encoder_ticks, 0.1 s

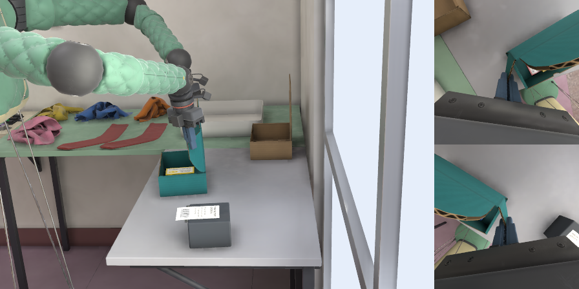R joints 85 39 -104 111 73 -69 28, 716 -83 176, 12 8 -99, 74 -67 4, 2. L joints 85 50 -104 116 72 -69 31, 695 188 177, 13 -6 -99, -63 -77 -4, 2. Torso joints 801. Base. Camera 861 -1735 736, -4 95 -32, 100 2 -5
3010,2490,867,3310,2882,1262,2363,2,3010,2614,860,3369,2863,1262,2400,2,801,0,0,2048

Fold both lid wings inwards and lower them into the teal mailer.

2999,2488,876,3323,2853,1250,2485,0,2997,2611,871,3382,2834,1250,2530,0,801,0,0,2048
